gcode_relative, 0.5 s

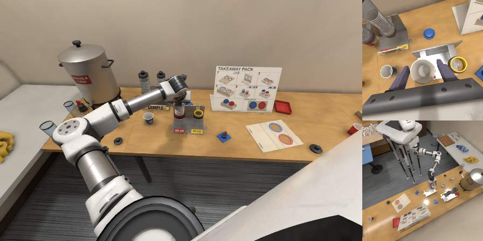R 768 -288 204, 48 -26 -84, -49 -87 0, 69. Base. Camera 241 -35 707, 60 -30 -74, -45 -89 0

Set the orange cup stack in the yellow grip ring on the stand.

G91 G1 X31.5 Y63.4 Z54.4 A-0.3 B-0.4 C6.6 S69.2
